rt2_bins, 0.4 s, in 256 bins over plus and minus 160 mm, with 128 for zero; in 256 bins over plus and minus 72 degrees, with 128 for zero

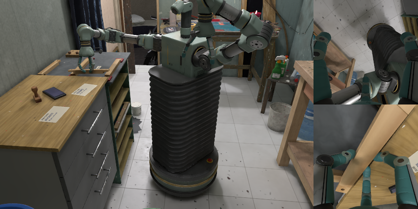R 519 -365 979, 16 20 -97, 70 67 25, 37, tips 0 -32 146, 19 14 144, -19 14 144. L 275 359 1210, 0 0 -100, 68 -74 0, 142, tips 0 82 147, 71 -41 147, -71 -41 147. Base. Camera 1109 1082 1599, -53 -68 -51, -78 63 -2

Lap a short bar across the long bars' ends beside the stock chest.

0 128 129 128 128 128 128 216 128 128 128 128 128 128 128 128 128 128 128 128 128 128 128 0 128 128 128 128 128 128 128 128 128 128 128 128
